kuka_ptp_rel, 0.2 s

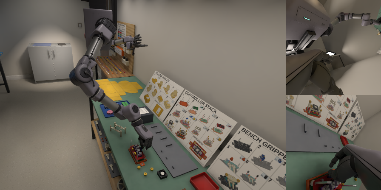R joints -41 47 88 -10 -35 75, 224 -627 49, -14 -20 -97, 82 -57 0, 0, tips 16 37 123, 21 58 125, 5 44 74, -11 40 66, -27 38 59. L joints -11 53 138 158 -36 -166, 359 107 497, 74 -64 18, 66 65 -39, 96, tips 15 12 123, 26 -105 124, 5 -106 125, -16 -106 122, -40 -102 103. Torso joints 619. Base. Camera 7 -1305 727, 24 87 -44, 97 -23 7

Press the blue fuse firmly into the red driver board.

R: PTP_REL {A1 0.25, A2 -0.21, A3 0.22, A4 0.14, A5 -0.34, A6 -0.43}
R: GRIP(3.4)
R: SET_thumb({thumb_x -1.1, thumb_y -0.4, thumb_z -0.2})
L: PTP_REL {A1 0.01, A2 0.07, A3 -0.03, A4 0.11, A5 0.00, A6 -0.09}
